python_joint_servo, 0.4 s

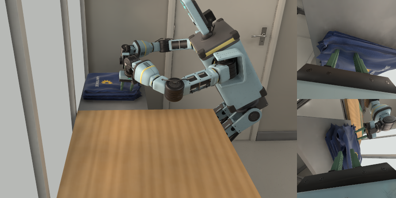R joints 102 39 -69 64 -39 71 7, 627 -157 81, -4 94 -35, -1 35 94, 24. L joints 109 28 -67 83 80 -84 146, 625 106 68, 16 -33 -93, 99 11 13, 45. Torso joints 321. Base. Camera 610 1840 874, -6 -89 -45, -100 5 3
right.servo_j([1.780, 0.687, -1.211, 1.122, -0.678, 1.240, 0.119])
right.gripper.move(0.024)
left.servo_j([1.898, 0.495, -1.161, 1.448, 1.403, -1.465, 2.541])
left.gripper.move(0.045)
torso.move(0.321)
base.move(0.000, 0.000, 0.000)

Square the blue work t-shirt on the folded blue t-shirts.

right.servo_j([1.797, 0.689, -1.213, 1.121, -0.693, 1.257, 0.106])
left.servo_j([1.902, 0.497, -1.158, 1.453, 1.406, -1.471, 2.543])
